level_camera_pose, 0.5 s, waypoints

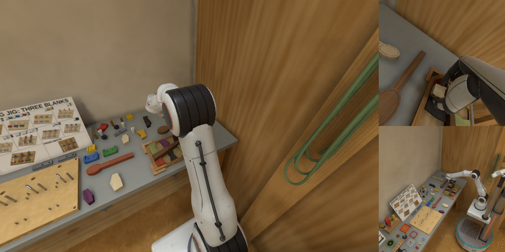R -48 638 666, 0 100 0, 91 0 42, 21, tips 21 38 177, 22 96 178, 9 64 89, -14 61 79, -31 60 72. Base. Camera 672, 0 66 75, 100 0 0
R488659417500600500591500542021t500500500i500500500m500500500r500500500l500500500 B500500500

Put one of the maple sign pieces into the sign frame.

R488659417500600500590500544024t500498500i500503500r499500500l501500500
